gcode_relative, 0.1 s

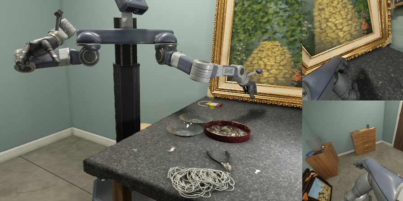R 453 -351 335, 74 20 -64, 26 -97 0, 96, tips 15 -12 123, 21 106 124, 4 106 125, -13 107 122, -28 104 102. L 177 726 94, 11 38 -92, 69 -69 -20, 23, tips 16 -20 106, 17 -73 107, 6 -44 74, -10 -40 66, -21 -39 59. Camera 1298 -120 392, -95 19 -24, 20 98 0

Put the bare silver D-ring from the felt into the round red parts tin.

T1 G91 G1 X-0.2 Y0.4 Z0.2
T2 G91 G1 X-2.3 Y9.4 Z-9.2 A-2.6 B0.2 C1.4 S23.3
